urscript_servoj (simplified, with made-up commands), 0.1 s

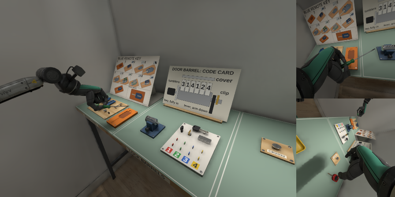R joints 120 76 -83 109 119 -69 -63, 517 -241 1010, 43 0 -91, 1 100 1, 40, tips 15 8 125, 15 82 125, 6 44 74, -10 40 66, -21 39 60. L joints 64 104 -39 107 -76 58 -156, 500 442 969, 5 -28 -96, -98 -18 0, 2, tips 18 -34 106, 18 -58 108, 6 -44 67, -10 -41 60, -21 -38 55. Torso joints 146. Base. Head 27 13. Camera 202 43 1213, 78 45 -44, 44 -89 -12
right: servoj([2.0898, 1.3314, -1.4498, 1.9025, 2.0826, -1.2010, -1.1062])
right: rq_move(150)
right: set_thumb([0.015, 0.008, 0.125])
right: set_index([0.015, 0.082, 0.125])
right: set_middle([0.006, 0.044, 0.074])
right: set_ring([-0.010, 0.040, 0.066])
right: set_little([-0.021, 0.039, 0.060])
left: servoj([1.1179, 1.8105, -0.6848, 1.8663, -1.3320, 1.0036, -2.7285])
left: rq_move(249)
left: set_thumb([0.018, -0.034, 0.106])
left: set_index([0.018, -0.058, 0.108])
left: set_middle([0.006, -0.044, 0.067])
left: set_ring([-0.010, -0.041, 0.060])
left: set_little([-0.021, -0.038, 0.055])
set_torso([0.146])
set_base([0.000, 0.000, 0.0000])
set_head([0.4752, 0.2294])

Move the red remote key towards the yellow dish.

right: servoj([2.0192, 1.2588, -1.4687, 1.7812, 2.0635, -1.1554, -1.1958])
right: rq_move(158)
right: set_thumb([0.015, 0.011, 0.125])
right: set_index([0.015, 0.080, 0.125])
right: set_middle([0.007, 0.044, 0.074])
right: set_ring([-0.009, 0.040, 0.067])
right: set_little([-0.022, 0.039, 0.060])
left: rq_move(255)
left: set_thumb([0.018, -0.041, 0.102])
left: set_index([0.019, -0.050, 0.104])
left: set_middle([0.006, -0.044, 0.068])
left: set_ring([-0.010, -0.040, 0.060])
left: set_little([-0.020, -0.038, 0.055])
set_base([0.000, 0.000, 0.0003])
